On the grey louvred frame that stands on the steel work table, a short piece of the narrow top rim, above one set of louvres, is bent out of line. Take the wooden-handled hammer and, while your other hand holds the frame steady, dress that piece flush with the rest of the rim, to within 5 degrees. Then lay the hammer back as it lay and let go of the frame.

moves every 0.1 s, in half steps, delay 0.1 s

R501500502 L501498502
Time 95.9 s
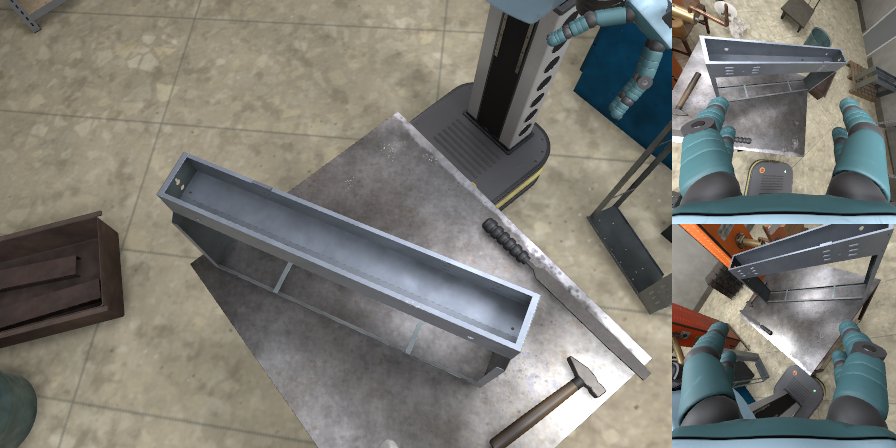C567 R480663458515565425411542519112t519434631i519566631m481566631r481434631e464684550 L573659375429563468435460565111t519566631i519434631m481434631r481566631e662678414

R501502502 L501502502
R501512502e500512500 L501512504e500512500
R501526504e500528500 L501526504e500528500
R501542504e500544500 L501542504e500544500
R501556504e501556502 L501556502e501556502
R501570502e499566504 L501570502e504566505
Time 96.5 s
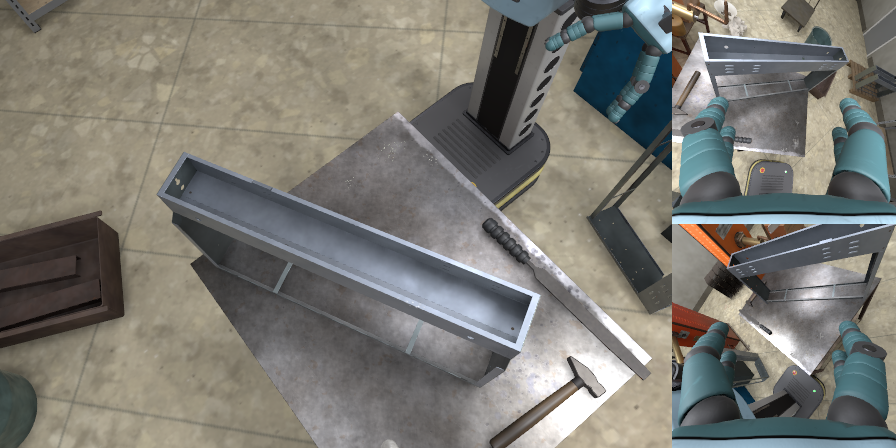C567 R480666458515565425411542519112t519434631i519566631m481566631r481434631e464687550 L573661375429563468435460565111t519566631i519434631m481434631r481566631e662681414

R501574502e499570504 L501572502e504568505
R501570502e499568503 L503568503e503568501
R501560504e500560500 L501560504e500560500
R501556504e500558500 L501558504e499560498
R501556504e500558500 L501556502e500558500
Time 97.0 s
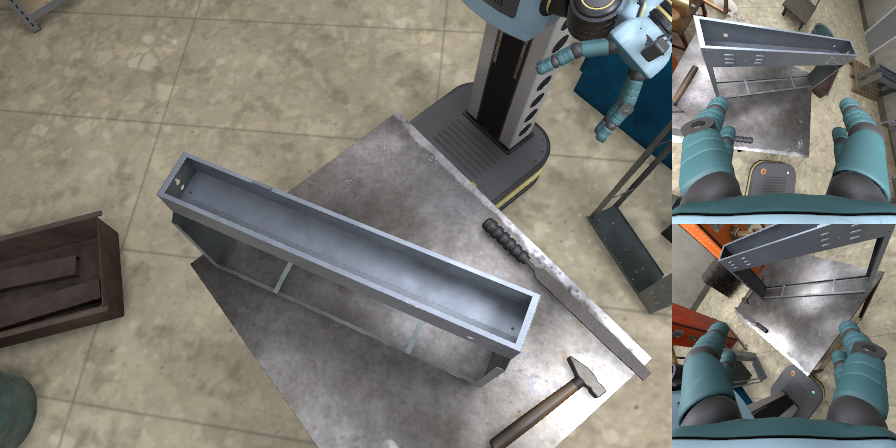C567 R480679458515565425411542519112t519434631i519566631m481566631r481434631e464700551 L573675375429563468435460565111t519566631i519434631m481434631r481566631e662693415

R501558502e500560500 L501558502e500560500
R501560502e500562500 L501560502e500562500
R501562502e499564498 L501562502e500564500
R503564501e500566500 L501562504e500564500
R503564503e500566500 L501564504e500566500
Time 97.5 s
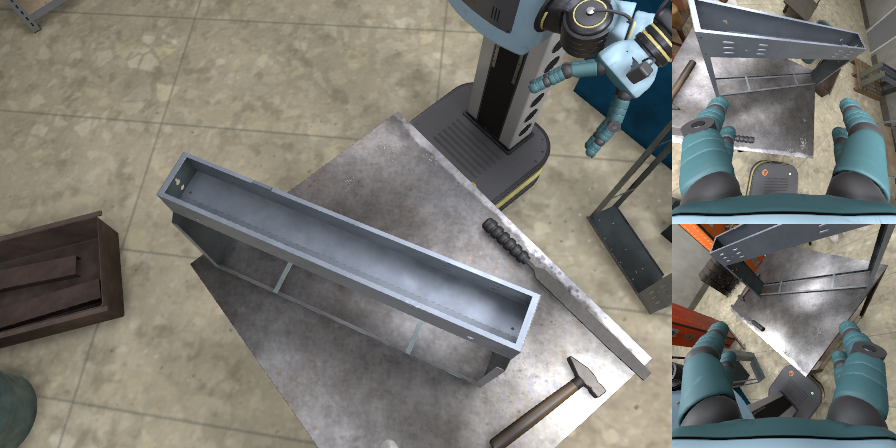C567 R480691458515565425411542519112t519434631i519566631m481566631r481434631e464711551 L573687375429563468435460565111t519566631i519434631m481434631r481566631e662704415

R501562504e499564498 L501562504e499564498
R501556504e499560498 L501556502e499560496
R501544502e500550494 L501544502e495552493
R501528502e500534494
L503514501
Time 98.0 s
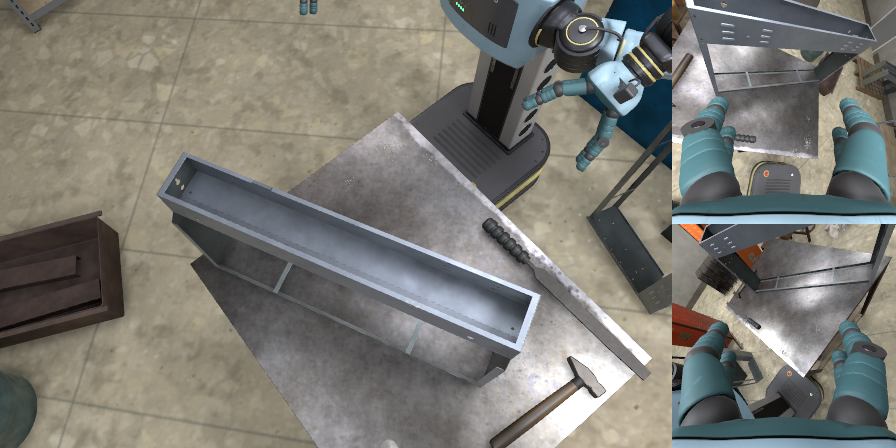C567 R480702458515565425411542519112t519434631i519566631m481566631r481434631e464723551 L573698375429563468435460565111t519566631i519434631m481434631r481566631e662716414

hold
hold
hold
hold
R494502496498498505500t500505500i500495500m500495500r500505500 L502508493505494502500t500492500i500509500m500509500r500491500
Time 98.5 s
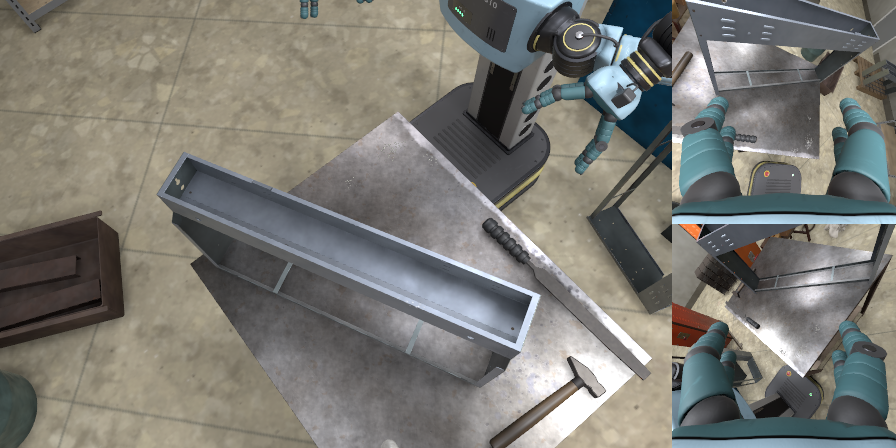C567 R480704458515565425411542519112t519434631i519566631m481566631r481434631e464725550 L573700375429563468435460565111t519566631i519434631m481434631r481566631e662718414

R490506489498498511500 L504516482510488505500t500488500i500512500m500512500r500488500
R480508480496496518500t500505500 L505528466517478507500t500488500i500512500m500512500r500488500
R475510471496494525500t500504500i500496500m500496500r500504500 L507536455522472509500t500489500i500511500m500511500r500489500
R468512465496492529500t500501500i500499500m500499500r500501500 L510544445527466511500t500489500i500511500m500511500r500489500
R465514462495492534500t500508502i500488503m500488503r500512503 L512550440531462514500t500489500i500511500m500511500r500489500
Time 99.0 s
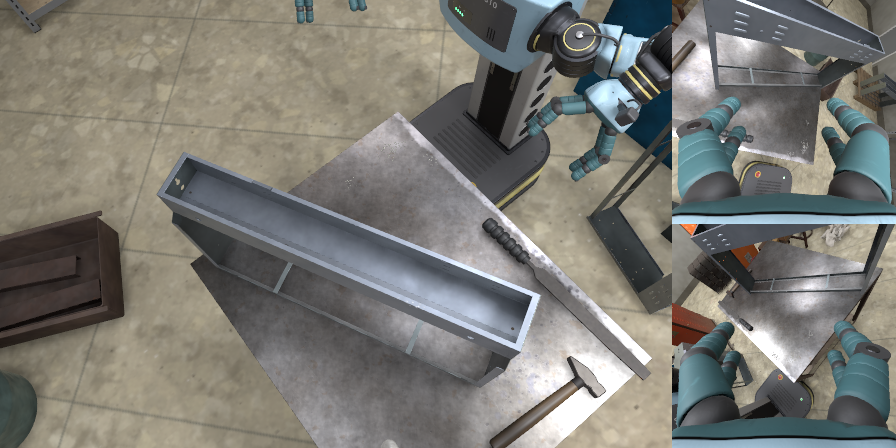C567 R477705455511565424407534516103t519441631i519560631m481560631r481440631e463725549 L574704370431564467430453554086t519551631i519448631m481448631r481552631e663719415

R462516459494492536500t500502500i500498500m500498500r500502500 L513554436533460516500t500489500i500511500m500511500r500489500
R462516459495492538500t500508501i500488502m500488502r500512502 L515556435533460516500t500489500i500511500m500511500r500489500
R460514459495492538500t500515501i500476501m500476501r500524501 L515558435533460516500t500489500i500511500m500511500r500489500
R462514459495492538500t500501500i500498500m500498500r500502500 L515558435531460516500t500495500i500511500m500511500r500489500
R462514459494492536500t500493498i500509497m500509497r500491497 L516560437531458516500t500495500i500505500m500505500r500495500
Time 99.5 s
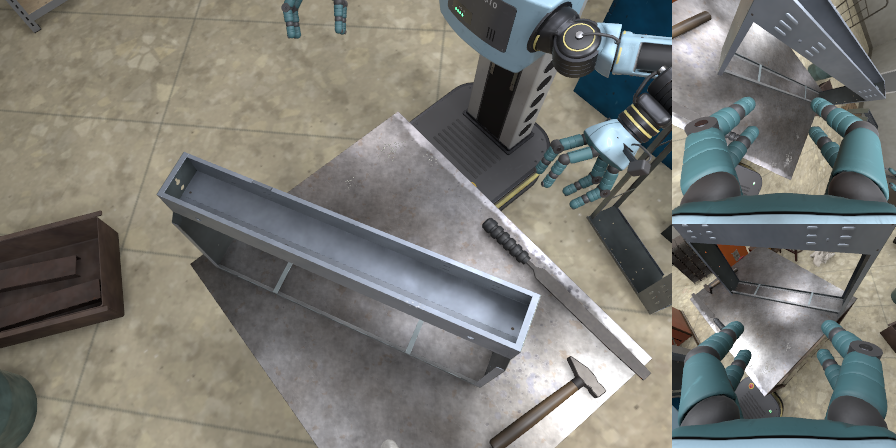C567 R469708447500564423401512510073t519453633i519543634m481543634r481457634e463726545 L576714357433565464426437523054t519534631i519464631m481464631r481536631e664718418

R460514459494492536500t500489498i500516497m500516497r500484497 L516560437531458516500t500499500i500501500m500501500r500499500
R462516459494492536500 L517560436531458516500t500493498i500508498m500508498r500492498
R460516459494492536500 L517560436532458518500t500499499i500502499m500502499r500499499
R460516459494492536500 L517562436530458519500t500494499i500510498m500510498r500490498
R460514459495492538500 L518562438530458519500t500501501i500499501m500499501r500501501
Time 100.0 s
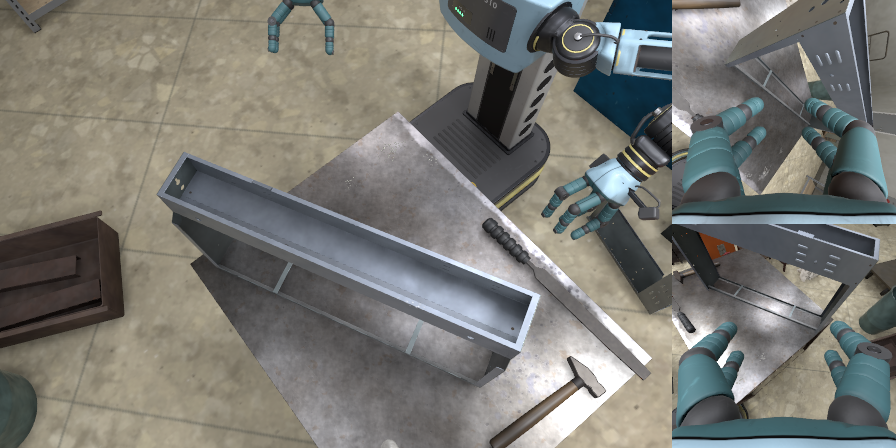C567 R461711438490560420401489504097t519443631i519557631m481557631r481443631e463727541 L579726344436565460432427489042t519529630i519471630m481471630r481529630e664717419

R462514459495492538500 L518562438530458519500i500498501m500498501r500501501
R462514459495492538500 L519562440530458519500
R462514459494492536500 L519564440530458519500
R462514460494492536500 L519564440528458520500i500499500m500499500r500501500
R462516460494492536500 L519564440528458520500
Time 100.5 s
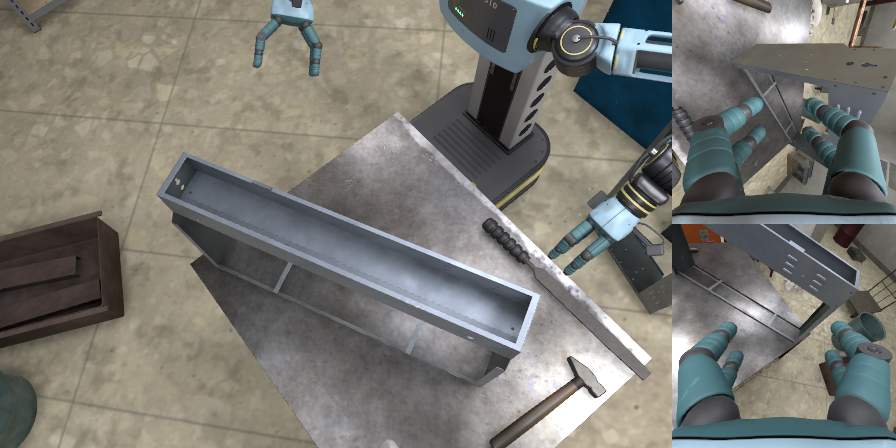C567 R454714430481554418406465499098t519443631i519557631m481557631r481443631e462728538 L582738332439566456449425457043t519529631i519470631m481470631r481529631e662715416

R460514461495492538500 L519564442528458520500
R460514461495492538500 L518564443528458520500
R460514461496494537500 L519564442528458520500
R462514460496494537500 L519564442528456520500
R462516460496494537500 L519564442526456520500
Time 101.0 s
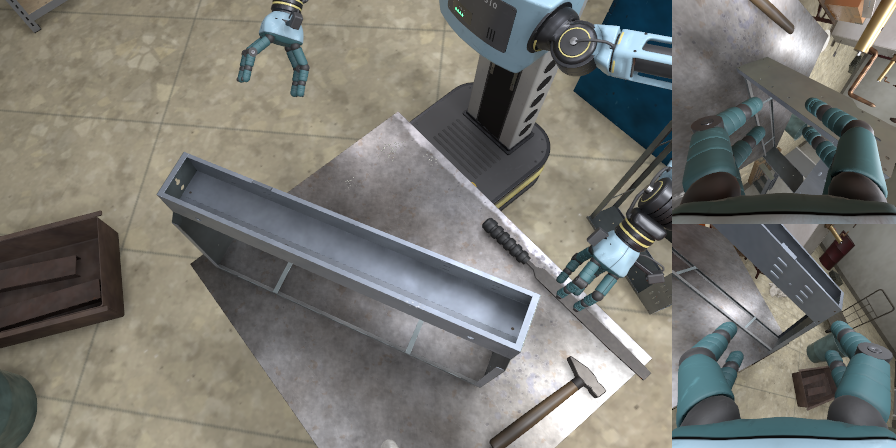C567 R446716421473545415418443496098t519443631i519557631m481557631r481443631e462731534 L586751320443567453474431433043t519530631i519470631m481470631r481530631e659715411

R462514460495494538500 L518566445526456520500
R463516462495494538500 L520566444526456520500
R463514462495494538500 L518566445526456520500
R463516462495494538500 L520566444526456520500
R463516462496494537500 L521566446525456521500
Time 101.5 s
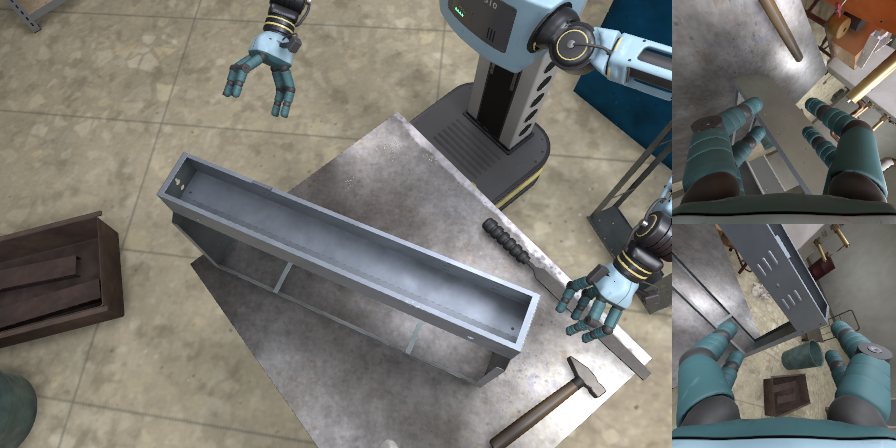C567 R439719413467536413434425494098t519443631i519557631m481557631r481443631e463733531 L589764309447569450505443418043t519530631i519470631m481470631r481530631e655718404

R463516462496494537500 L519566446525456521500
R466516463496496537500 L520566448525456521500
R467516463494496536500 L518566449525454521500
R467516463495496538500 L520566448524454519500
R467518463495496538500 L518566449522454520500
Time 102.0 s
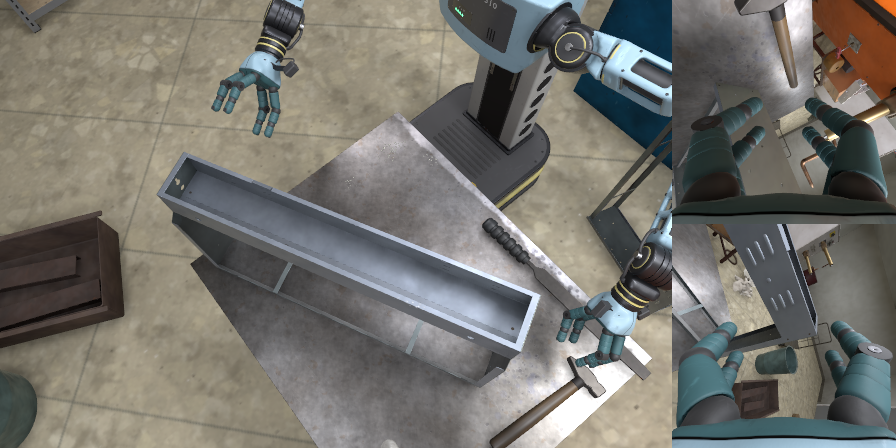C567 R432722405462525411454411495098t519443631i519557631m481557631r481443631e464735526 L593777298453570447536460415043t519530631i519470631m481470631r481530631e650723397

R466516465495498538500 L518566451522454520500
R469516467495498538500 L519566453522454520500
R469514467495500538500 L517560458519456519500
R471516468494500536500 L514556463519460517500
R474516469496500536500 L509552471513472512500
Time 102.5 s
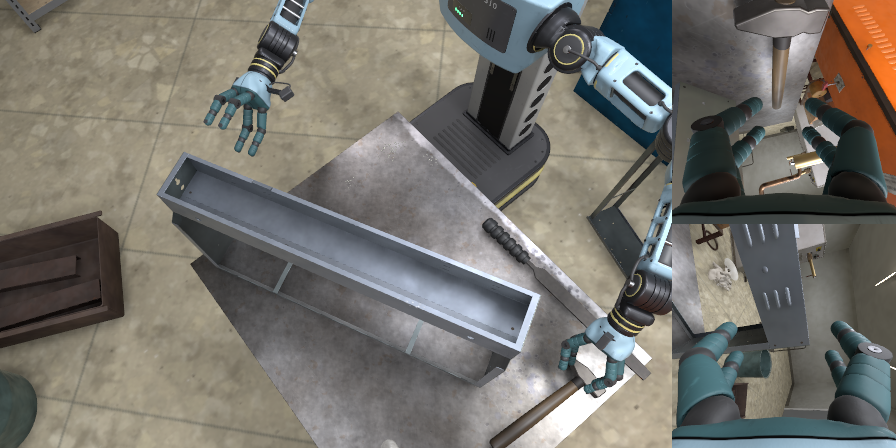C567 R425725398459512410478402497098t519443631i519557631m481557631r481443631e465737521 L596789288459573445563479426043t519530631i519470631m481470631r481530631e643732391

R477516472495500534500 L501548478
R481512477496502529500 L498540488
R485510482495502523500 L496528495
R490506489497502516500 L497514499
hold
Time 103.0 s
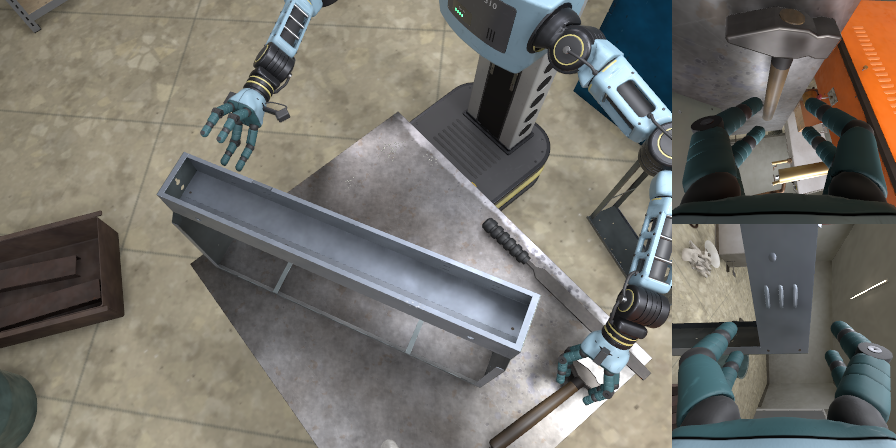C567 R421728392457501410497400500098t519443631i519557631m481557631r481443631e467741515 L596798284461574444571485431043t519530631i519470631m481470631r481530631e638739387

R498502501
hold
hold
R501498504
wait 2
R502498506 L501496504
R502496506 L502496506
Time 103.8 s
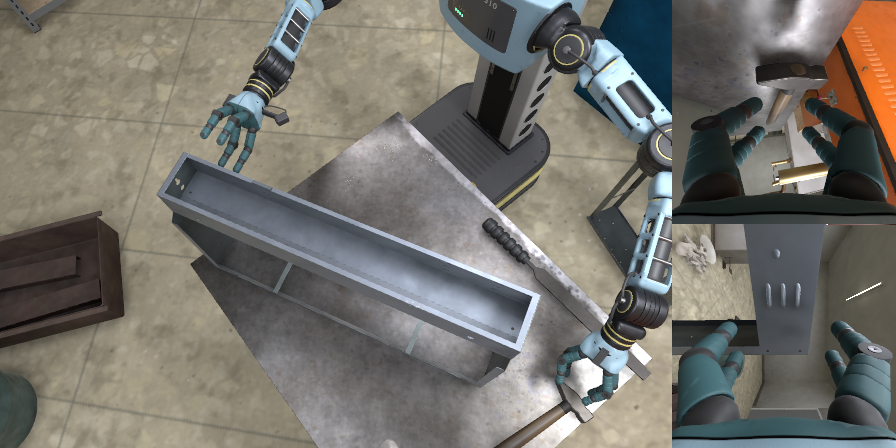C567 R421728392457500410500400500098t519443631i519557631m481557631r481443631e468742514 L596798284461574444571485431043t519530631i519470631m481470631r481530631e637740387

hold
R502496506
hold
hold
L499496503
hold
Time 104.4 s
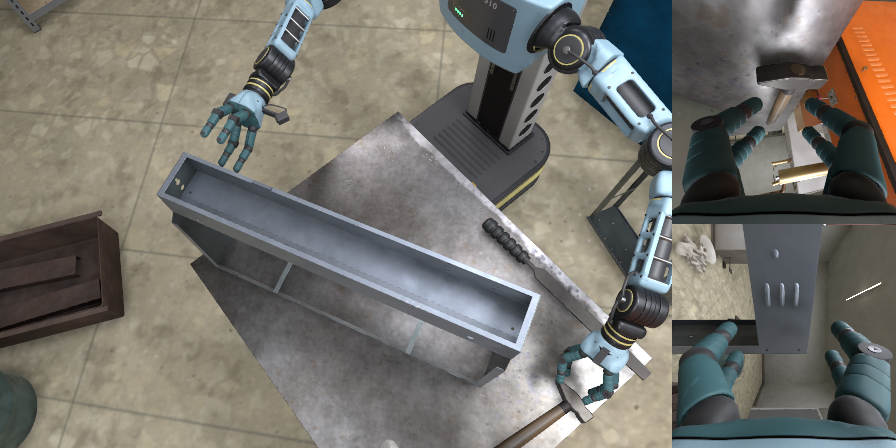C567 R421728392457500410500400500098t519443631i519557631m481557631r481443631e468742514 L596798285462574444571485431043t519530631i519470631m481470631r481530631e638739387

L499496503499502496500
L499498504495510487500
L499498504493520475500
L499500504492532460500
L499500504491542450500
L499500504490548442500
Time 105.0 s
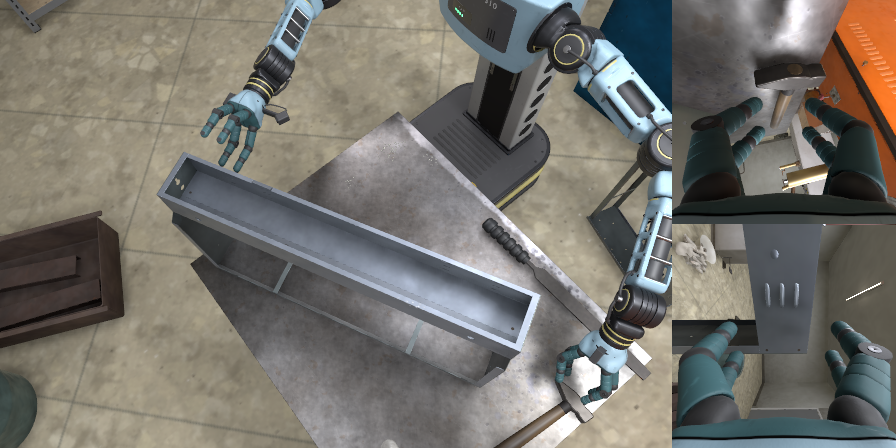C567 R421728392457500410500400500098t519443631i519557631m481557631r481443631e468742514 L596798285465576445563476426043t519530631i519470631m481470631r481530631e637740387

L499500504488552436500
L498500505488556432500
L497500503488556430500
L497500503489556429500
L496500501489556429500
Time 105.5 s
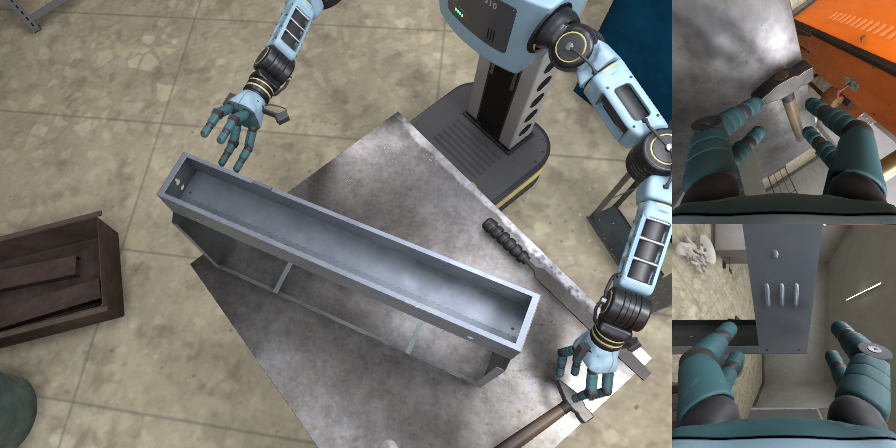C567 R421728392457500410500400500098t519443631i519557631m481557631r481443631e468742514 L596799285479584449520453414043t519530631i519470631m481470631r481530631e633742385

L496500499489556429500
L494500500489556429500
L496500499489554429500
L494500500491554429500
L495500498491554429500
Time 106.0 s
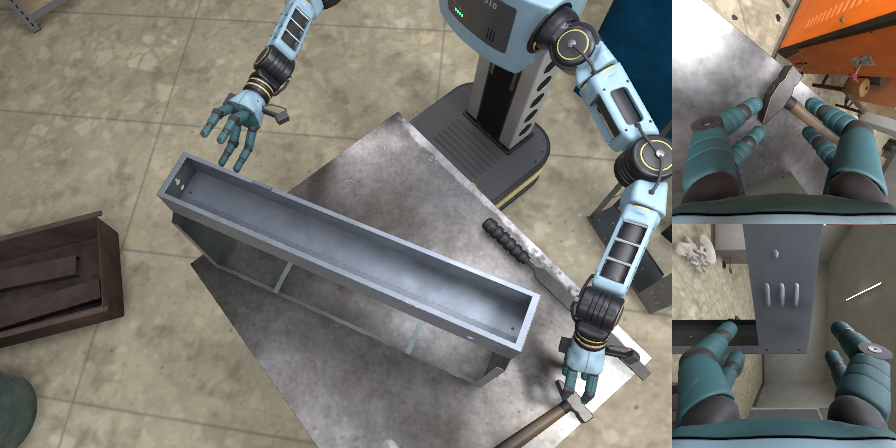C567 R421728392457500410500400500098t519443631i519557631m481557631r481443631e468742514 L596800285500585448466451420043t519530631i519470631m481470631r481530631e628744383

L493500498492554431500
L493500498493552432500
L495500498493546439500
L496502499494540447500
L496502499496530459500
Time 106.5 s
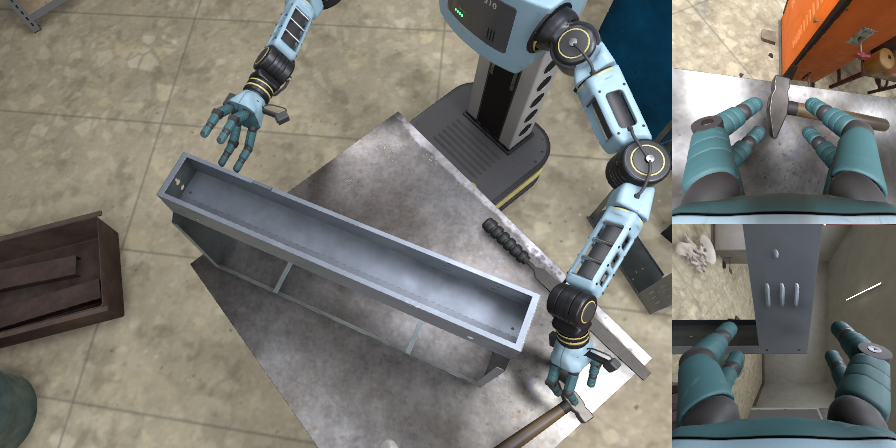C567 R421728392457500410500400500098t519443631i519557631m481557631r481443631e468742514 L595800284518578440423473442043t519530631i519470631m481470631r481530631e625745382

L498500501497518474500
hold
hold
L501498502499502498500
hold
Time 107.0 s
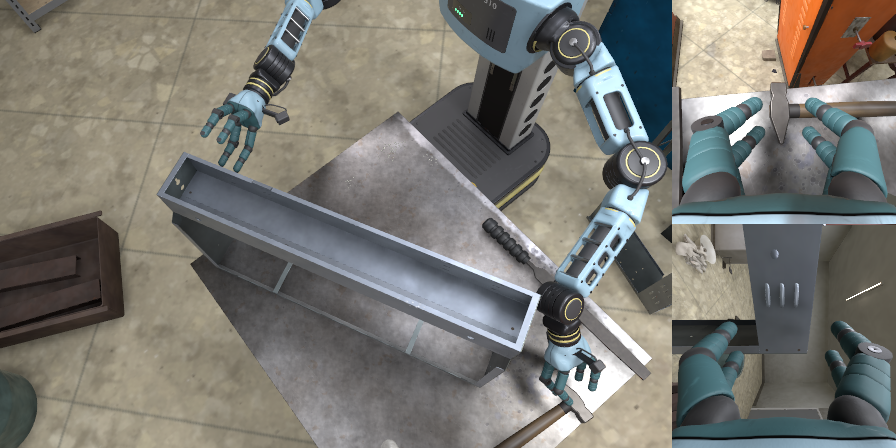C567 R421728392457500410500400500098t519443631i519557631m481557631r481443631e468742514 L595800283524573436412488453043t519530631i519470631m481470631r481530631e623746382

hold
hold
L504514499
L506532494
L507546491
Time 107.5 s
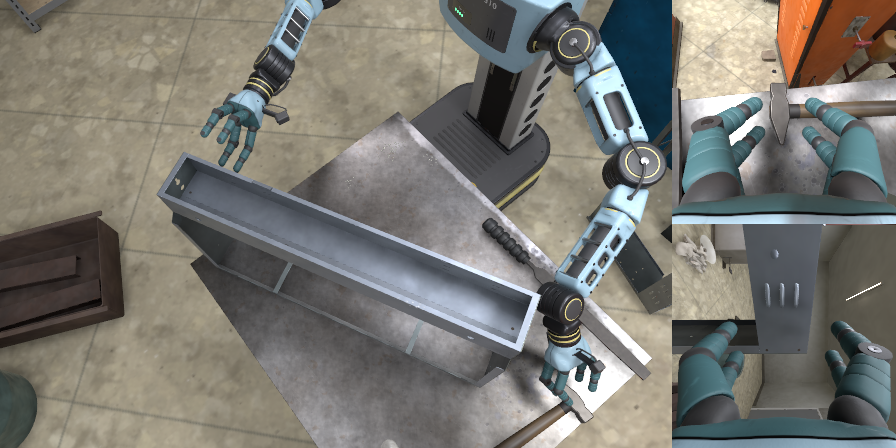C567 R421728392457500410500400500098t519443631i519557631m481557631r481443631e468742514 L595801283524573436412488454043t519530631i519470631m481470631r481530631e623746382

L507550491
L505542492
L504530494
L504518499
L503508501
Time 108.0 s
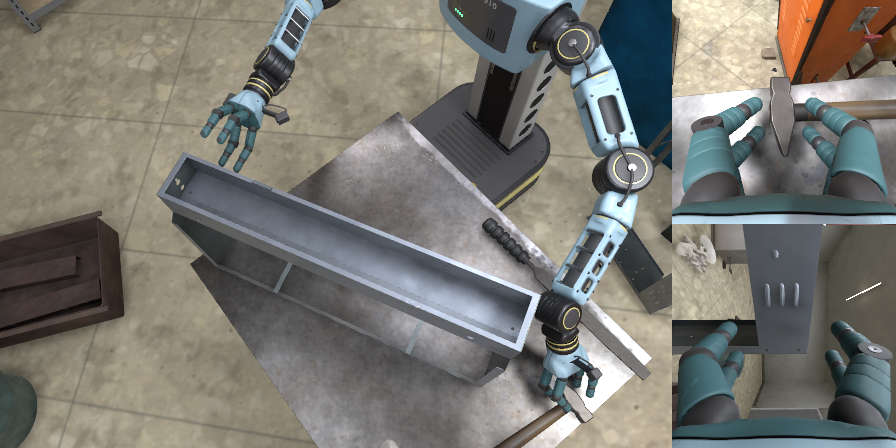C567 R421728392457500410500400500098t519443631i519557631m481557631r481443631e468742514 L596810281524573436412488454043t519530631i519470631m481470631r481530631e619750382

hold
Lt500494500i500506500m500506500r500494500
Lt500488500i500512500m500512500r500488500
Lt500488500i500512500m500512500r500488500
Li500512500m500512500r500488500
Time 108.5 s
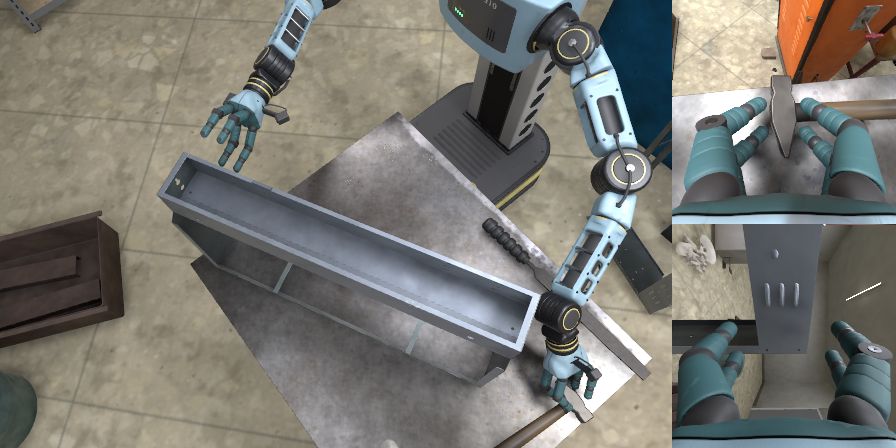C567 R421728392457500410500400500098t519443631i519557631m481557631r481443631e468742514 L596811281524573436412488454029t519522631i519477631m481477631r481523631e619750382

Lt500492497i500512496m500512496r500488496
Lt500484492i500525488m500525488r500475488
Lt500477488i500532480m500536479r500465479
Lt500484492i500523486m500533481r500468481
Lt500492496i500512493m500528485r500472485
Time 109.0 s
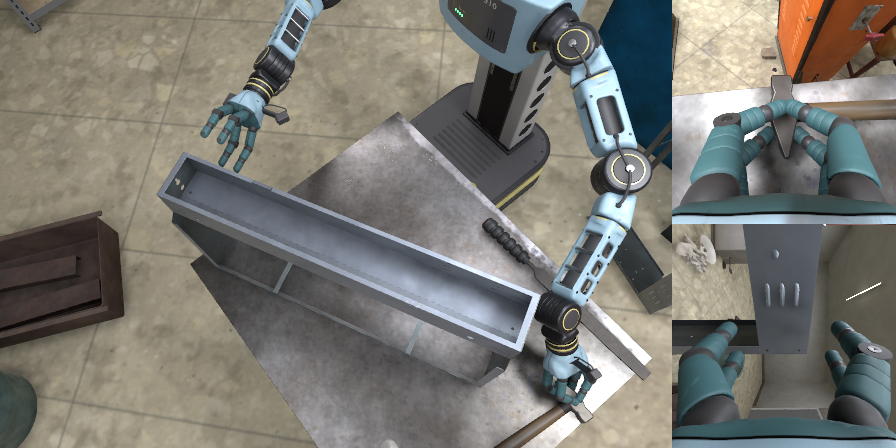C567 R421728392457500410500400500098t519443631i519557631m481557631r481443631e468742514 L596811281524573436412488454000t519507626i519497625m481483631r481516631e619751382

Lt500499500i500503499m500519492r500481492
Lt500506502i500494502m500510496r500491496
Lt500510504i500487504m500502499r500498499
Lm500503499
Lt500498499i500502499m500514495r500486495
Lt500485493i500520490m500527487r500473487
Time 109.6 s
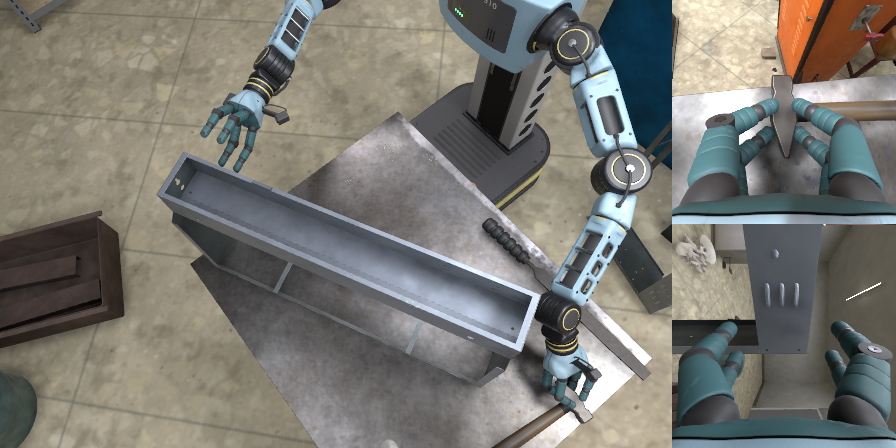C567 R421728392457500410500400500098t519443631i519557631m481557631r481443631e468742514 L596811281524573436412488454012t519515630i519487628m481482631r481518631e619750382

Lt500476486i500533478m500539475r500461475
Lt500482490i500526482
Lt500489494i500517489m500534480r500466479
Lt500495498i500508495m500526487r500474486
Lt500502501i500499500m500517493r500483493
Lt500508503i500490504m500507497r500493497
Lt500511504i500486505m500502499r500498499
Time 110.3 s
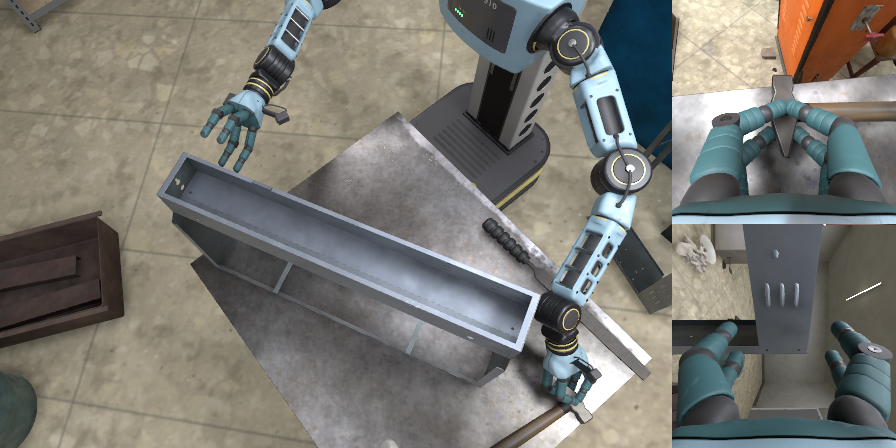C567 R421728392457500410500400500098t519443631i519557631m481557631r481443631e468742514 L596811281524573436412488454000t519508626i519496625m481483630r481516630e619751382

Lt500505502i500493503m500508497r500492497
Lt500491496i500512494m500523490r500477490
Lt500478489i500530482m500536479r500464478
Lt500477487i500531478m500540474r500461473
Lt500487493i500519487m500536477r500464477
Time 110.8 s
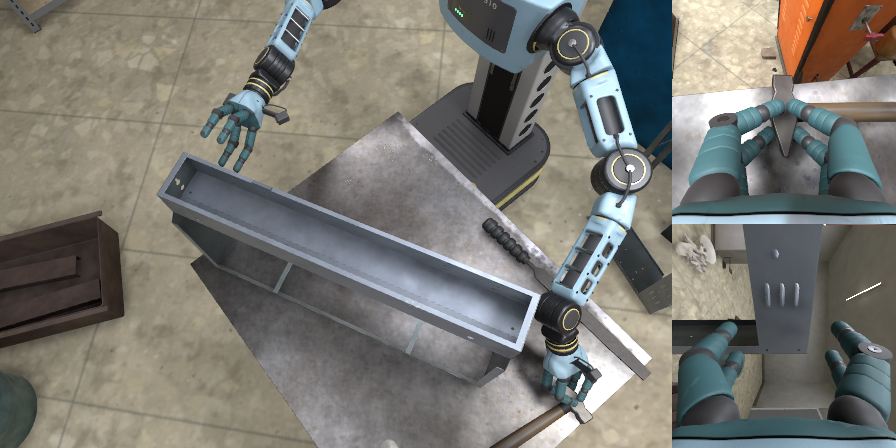C567 R421728392457500410500400500098t519443631i519557631m481557631r481443631e468742514 L596811281524573436412488454000t519507626i519496624m481483630r481516630e619750382

Lt500493497i500510494m500528485r500472485
Lt500499500i500501499m500520491r500480491
Lt500506502i500492503m500511496r500489496
Lt500511504i500485505m500502499r500498499
Li500486505
Lt500497499i500504499m500516494r500484493
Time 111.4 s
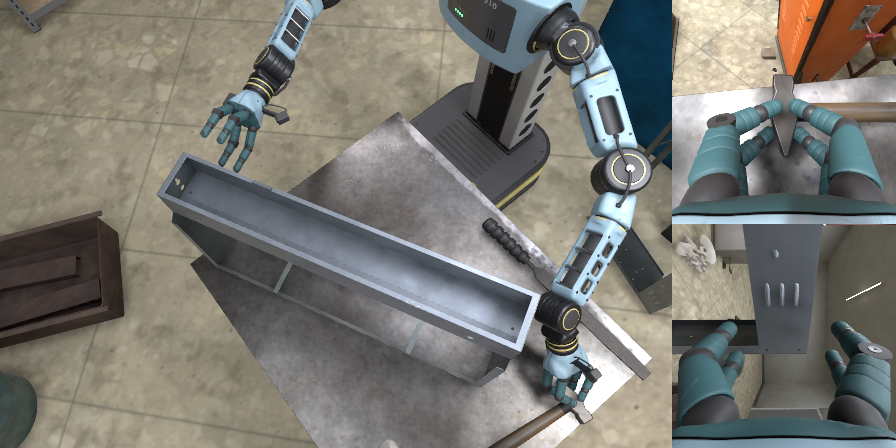C567 R421728392457500410500400500098t519443631i519557631m481557631r481443631e468742514 L596811281524573436412488454010t519515629i519488627m481482630r481517631e619750382

Lt500482491i500524487m500531483r500469483
Lt500475486i500535477m500540474r500460474
Lt500482490i500526482r500461474
Lt500491495i500515491m500532481r500467481
Lt500497499i500506497m500524488r500475488
Lt500503502i500497502m500515494r500484494
Lt500509504i500488505m500506498r500494498
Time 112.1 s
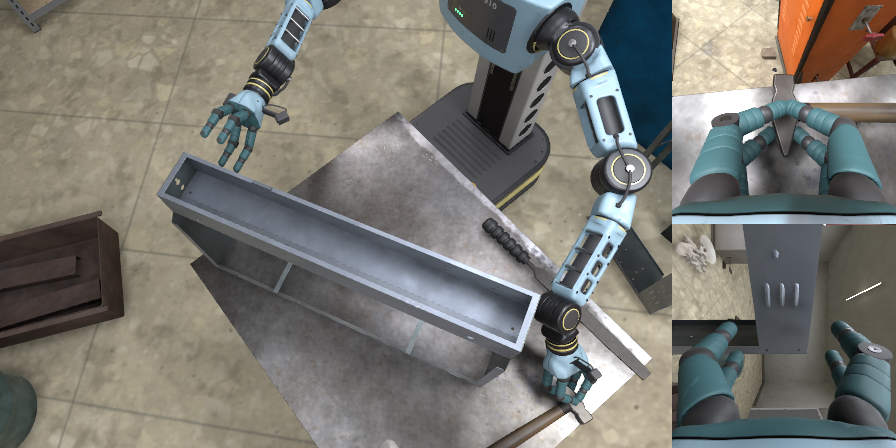C567 R421728392457500410500400500098t519443631i519557631m481557631r481443631e468742514 L596811281524573436412488454000t519507625i519497624m481484630r481516630e619751382

Lt500511504i500485505m500501499r500498499
Lt500504502i500494503m500508498r500491497
Lt500489495i500514493m500523489r500476489
Lt500477488i500531481m500537478r500463477
Lt500478487i500531478m500539474r500461473
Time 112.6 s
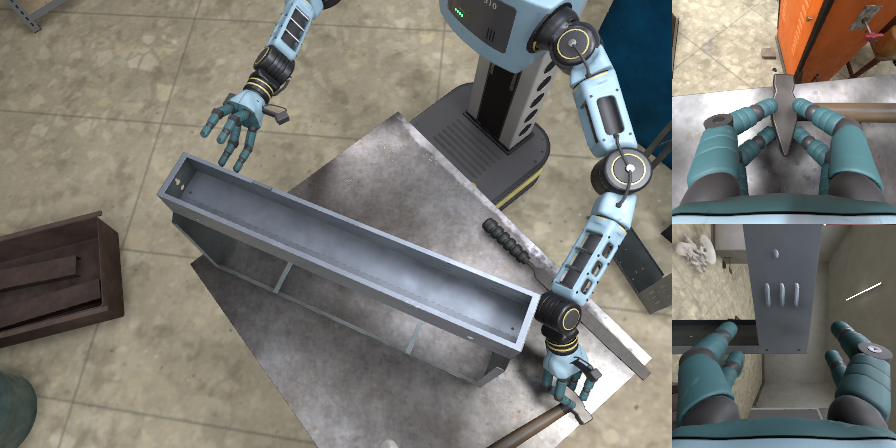C567 R421728392457500410500400500098t519443631i519557631m481557631r481443631e468742514 L596811281524573436412488454009t519514629i519489627m481483630r481517630e619750382

Lt500488493i500518488m500535478r500464477
Lt500494497i500510494m500527485r500472484
Lt500500501i500501500m500519492r500481491
Lt500507503i500492503m500510496r500490496
Lt500511505i500484506m500501500r500498500
Lt500510503i500486505r500498499
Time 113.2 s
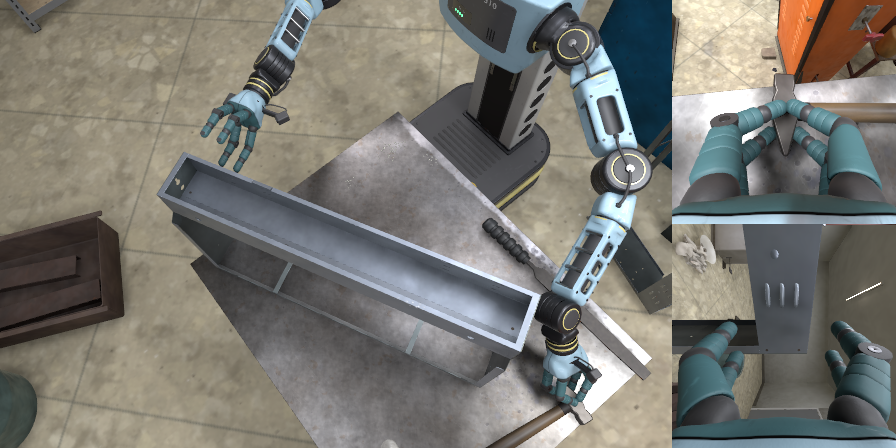C567 R421728392457500410500400500098t519443631i519557631m481557631r481443631e468742514 L596811281524573436412488454001t519511628i519494625m481484630r481517630e619750382

L500496511500496500500t500497499i500504499m500515494r500484494
L498496524500492500500t500482491i500525487m500530484r500469483
L494498543500488500500t500474486i500535477m500539474r500460474e520488503
L491496558500484500500t500481489i500526481
L488496574500478500500t500490495i500514491m500531482r500468481
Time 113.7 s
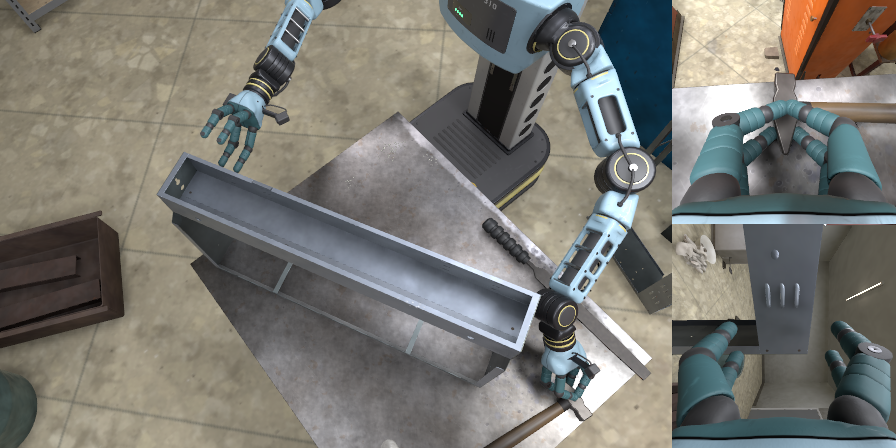C567 R421728392457500410500400500098t519443631i519557631m481557631r481443631e468742514 L596811284526573437414488450000t519507626i519497623m481486630r481516630e620750382

L488496585500474500500t500497498i500505497m500522488r500476487
L486498592500472500500t500503501i500497501m500514494r500485493
L485498595500472500500t500509504i500488505m500504499r500494498
L485498595501472502500t500511504i500485506m500501500r500498499
L485498595501470502500t500504502i500494503m500507498r500491497
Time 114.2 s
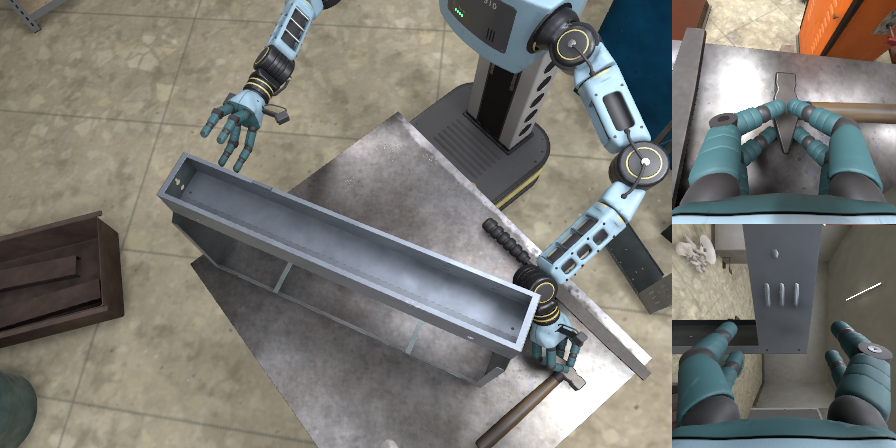C567 R421728392457500410500400500098t519443631i519557631m481557631r481443631e468742514 L594811300536573442423488437005t519513628i519492626m481485630r481517631e626747383

L487498594500470500500t500488495i500515492m500521489r500476488
L487498594502470499500t500476487i500532479m500533478r500464477
L487498588502472499500t500477487i500531478m500530478r500468477
L489498581502474499500t500486493i500519488m500523484r500476484
L490498565502480499500t500510506i500486508m500490505r500510505
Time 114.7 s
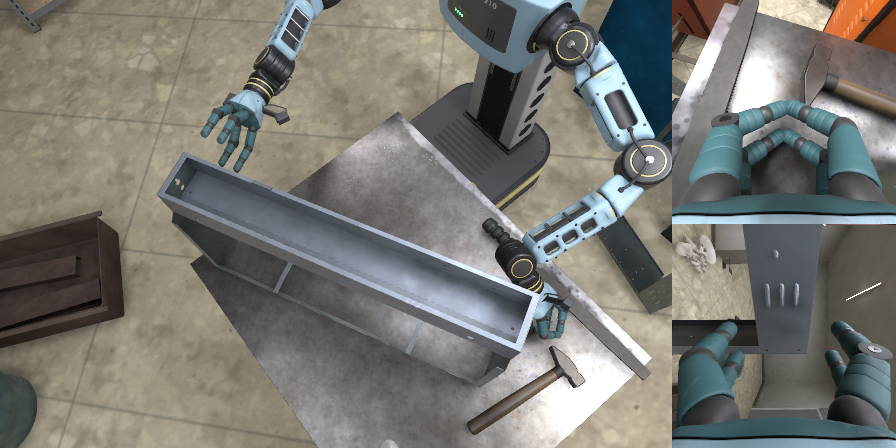C567 R421728392457500410500400500098t519443631i519557631m481557631r481443631e468742514 L591810317546573449436487424000t519507625i519497623m481495626r481505626e628747384

L493498551500484500500t500512505i500486507m500492504r500508504
Lt500510504i500488505m500494503r500506503
L498498518t500503501i500496502r500502501
Lt500491497i500511496m500511495r500489495
Lt500483493i500523489m500521489r500478488
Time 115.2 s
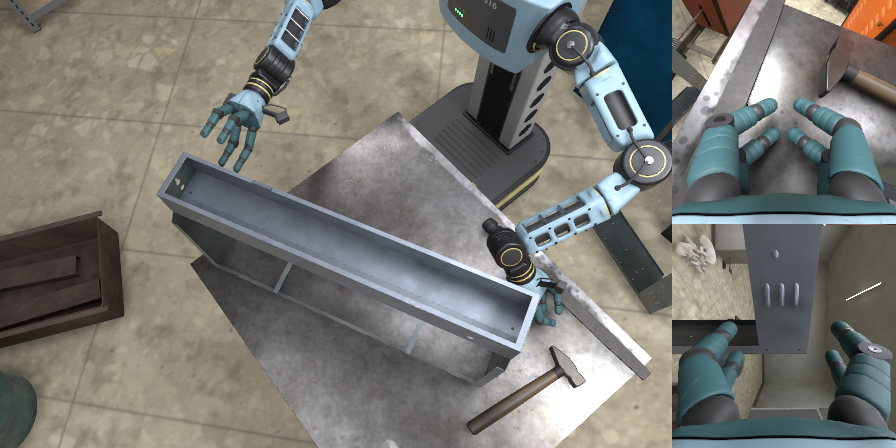C567 R421728392457500410500400500098t519443631i519557631m481557631r481443631e468742514 L590810325550573453443487419014t519517630i519486629m481489629r481511629e628747384

Lt500481491i500526485m500525485r500475485
Lt500490495i500515492m500517490r500483490
Lt500508504i500487506m500490504r500511504
Lt500509504m500489504
Lt500515504i500481505m500483504r500518504
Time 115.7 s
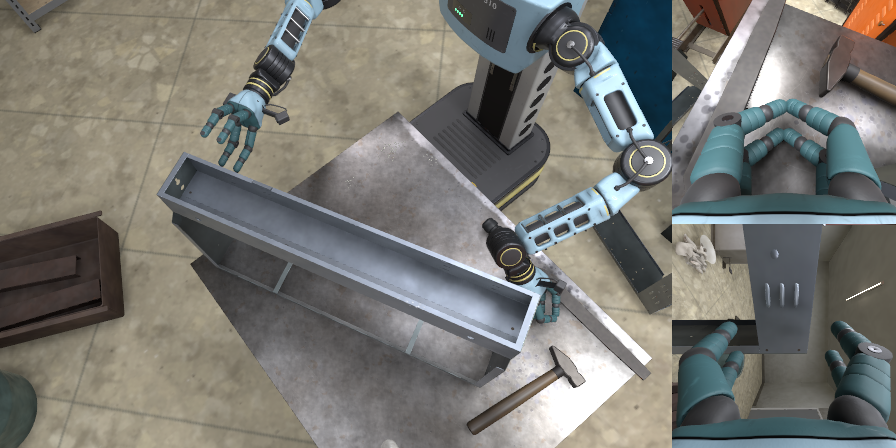C567 R421728392457500410500400500098t519443631i519557631m481557631r481443631e468742514 L590810325550573453443487419000t519510629i519494627m481492628r481508628e628747384

L501490502t500519501i500479502m500479502r500521502
L501480502t500514501r500516501
L501466502t500508500m500490500
L500458500501498502500i500496500r500504500
L500452489503492514500m500499500r500501500
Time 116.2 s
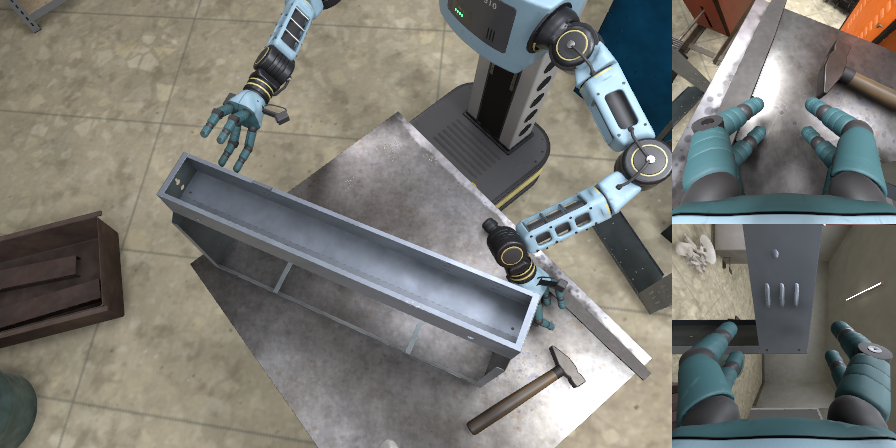C567 R421728392457500410500400500098t519443631i519557631m481557631r481443631e468742514 L590808325550573453443487419043t519530631i519471631m481470631r481529631e628746384

L500450477501482527500
L501452461503474544500
L500458453503466554500t500499500i500501500m500501500r500499500
L500466447503462561500
L499476443502460563500
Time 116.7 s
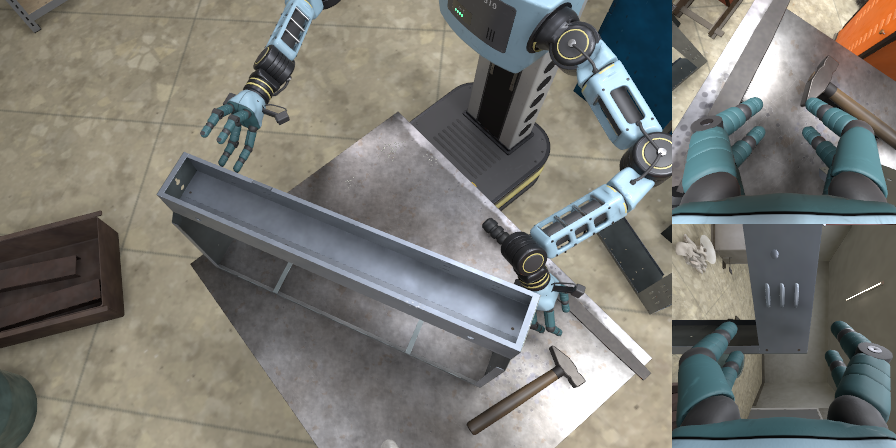C567 R421728392457500410500400500098t519443631i519557631m481557631r481443631e468742514 L590800319539584461458478412043t519530631i519470631m481470631r481530631e631743384

L499486443500460566500
L501492442500458566500
L501496442500458566500
L501500444500456566500
L499502445498456566500
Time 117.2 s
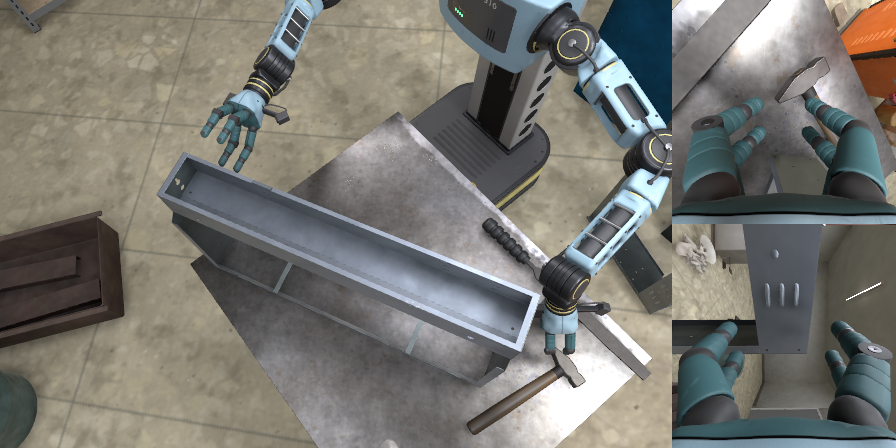C567 R421728392457500410500400500098t519443631i519557631m481557631r481443631e468742514 L589798308510595469495470405042t519529631i519471631m481471631r481529631e632741384

L499504445498456565500
L497504446498456565500
L497506446498456565500
L496508448498456560500
L498508452497458556500
